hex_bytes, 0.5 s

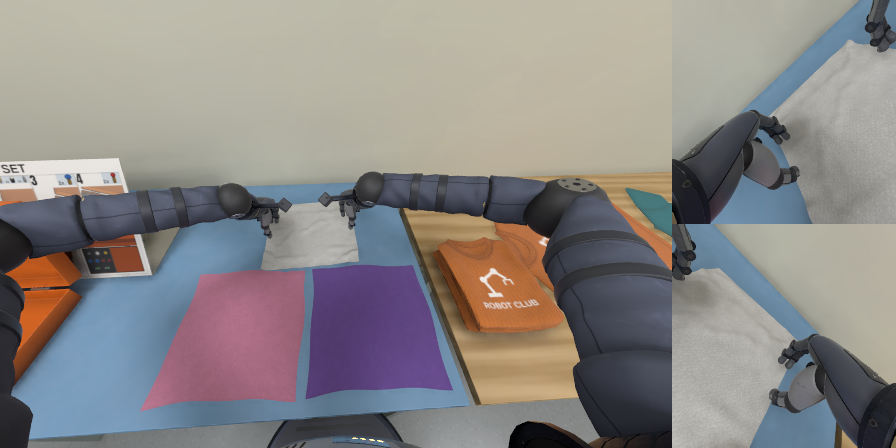R 38 490 496, 0 100 2, -24 -2 97, 41, tips 15 20 125, 24 76 125, 6 75 125, -9 40 66, -21 39 59. L -195 493 466, 0 100 2, -3 2 -100, 44, tips 15 -18 125, 23 -76 126, 6 -76 125, -10 -40 66, -22 -39 60. Base. Head -3 46. Camera 531, 0 72 70, 100 0 0

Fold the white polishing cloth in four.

8197FB9277EF80D7F28BF80080080080080080080080080080080080080080080080580391A8008008008C9800800800800800800800800800800800800800800800800800800800800
